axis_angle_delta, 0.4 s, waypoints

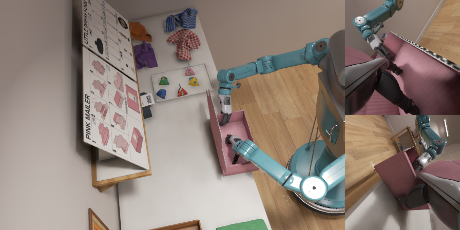R 627 -135 804, 36 11 -93, -3 99 10, 4, tips 15 47 122, 21 65 124, 5 66 123. L 616 47 794, 27 -3 -96, 0 100 -3, 96, tips 13 12 123, 19 -100 126, 4 -102 125. Base. Camera 821 822 2213, 3 -59 -80, -98 12 -12

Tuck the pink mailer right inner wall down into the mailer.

right position: 0.0 0.5 0.2; rotation: 0.90 -0.01 0.43 6.3; gripper: 0.0; thumb: 0.5 3.1 -1.9; index: -0.1 -1.4 -0.5; middle: 0.0 -0.7 -0.2
left position: -0.1 0.2 -1.2; rotation: 0.77 0.59 -0.25 1.0; gripper: 8.3; thumb: 0.2 -0.5 0.1; index: 0.2 -0.1 0.0; middle: 0.0 0.0 0.0
base: 0.0 0.0 0.0
